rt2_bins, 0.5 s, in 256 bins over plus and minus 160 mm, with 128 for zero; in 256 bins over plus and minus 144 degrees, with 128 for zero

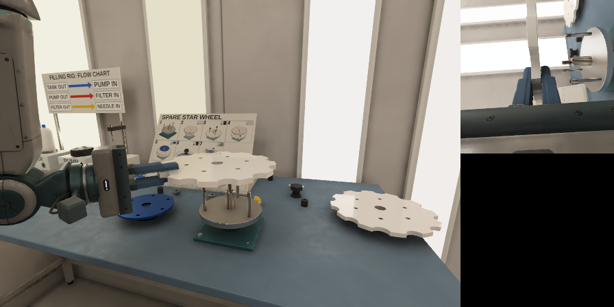R 499 -159 1047, 53 -84 -1, -2 0 -100, 10. Base. Camera 112 -314 1172, 97 11 -23, 11 -99 -2

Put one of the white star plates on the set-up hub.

0 168 116 99 128 127 129 255 128 128 128
